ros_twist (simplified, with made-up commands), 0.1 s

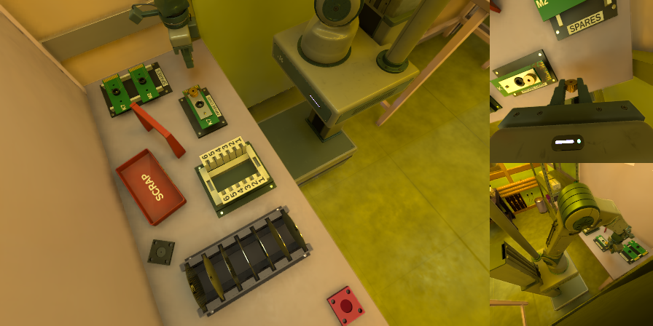R 456 -120 938, 1 -2 -100, -27 -96 2, 22. Base. Camera 546 428 1440, -15 -35 -93, -88 47 -4

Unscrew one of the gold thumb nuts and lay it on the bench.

twist: {linear: {x: -0.013, y: -0.059, z: -0.161}, angular: {x: -0.02, y: 0.02, z: -0.22}}
gripper: {position: 0.000}
cmd_vel: {linear: {x: 0.000, y: 0.000}, angular: {z: 0.00}}
